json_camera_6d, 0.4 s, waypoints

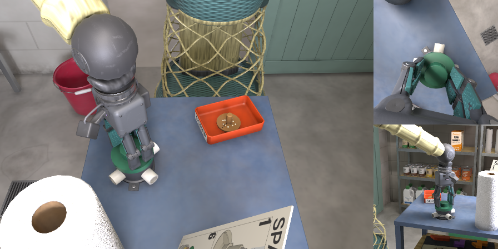R -109 42 585, 0 63 77, -63 -60 49, 57. Camera 555, 0 -64 -77
{"arm": {"position": [-0.109, 0.042, 0.585], "rotation": [-0.776, 0.490, -0.398, -0.631, -0.599, 0.493], "gripper": 0.057}}

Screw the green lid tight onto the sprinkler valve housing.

{"arm": {"position": [-0.109, 0.041, 0.584], "rotation": [-0.023, 0.771, -0.636, -1.000, -0.014, 0.018], "gripper": 0.057}}
